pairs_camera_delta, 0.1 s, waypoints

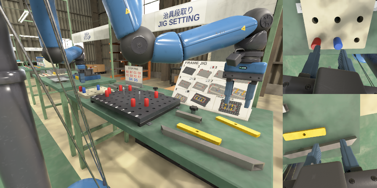R 306 23 424, 0 96 29, 72 20 -66, 42. L -453 -101 1016, 1 96 28, 56 22 -79, 40. Base. Camera 306, 0 -96 -29

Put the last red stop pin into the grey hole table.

R: position x=+0 y=+0 z=+0 rotation rx=+0.0 ry=+0.0 rz=-0.1 grip=+1 | L: position x=-20 y=+17 z=+22 rotation rx=+0.5 ry=+0.2 rz=+0.5 | base forward=+0 left=+0 turn_left=-0.1
